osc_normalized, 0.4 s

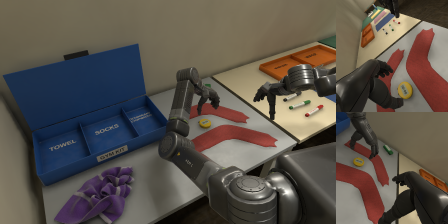R 471 -86 191, 0 0 -100, 100 0 0, 96, tips 15 -12 123, 21 106 124, 4 106 125, -13 107 122, -28 104 102. L 619 91 105, -1 0 -100, -26 97 0, 73, tips 15 -3 125, 21 -91 126, 4 -91 125, -12 -92 122, -28 -94 108. Base. Camera -150 439 777, 75 -16 -64, -23 -97 -3

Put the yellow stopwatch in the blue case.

[0.000, 0.003, 0.000, 0.000, 0.000, 0.000, -1.00, 0.000, 0.000, 0.000, 0.000, 0.000, 0.000, 0.000, 0.000, 0.000, 0.000, 0.000, 0.000, 0.000, 0.000, 0.000, -0.006, 0.004, -0.051, 0.000, 0.000, 0.000, -0.53, 0.000, 0.000, 0.000, 0.000, 0.000, 0.000, 0.000, 0.000, 0.000, 0.000, 0.000, 0.000, 0.000, 0.000, 0.000, 0.000, 0.000, 0.000]
